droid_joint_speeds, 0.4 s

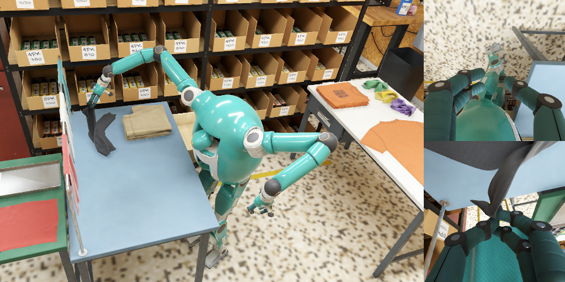R joints 48 118 -65 87 115 -37 -74, 412 -697 1011, 50 -20 -85, 50 86 9, 0, tips 0 -1 144, 12 11 145, -12 -2 146. L joints 73 138 -88 138 -63 64 -17, 162 415 961, -11 -23 -97, 91 -41 0, 27, tips 0 23 146, 12 -21 147, -12 -21 147. Torso joints 475. Base. Camera 1125 980 2279, -55 -52 -65, -74 66 10

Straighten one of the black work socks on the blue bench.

[-0.04, -0.02, -0.02, -0.03, -0.05, 0.03, 0.12, 1.00, 0.000, 0.000, 0.000, 0.000, 0.000, 0.000, 0.000, 0.000, 0.000, 0.00, 0.00, 0.00, 0.00, 0.00, 0.00, 0.00, 0.79, 0.000, 0.000, 0.000, 0.000, 0.000, 0.000, 0.000, 0.000, 0.000, 0.000, 0.000, 0.000, 0.000]
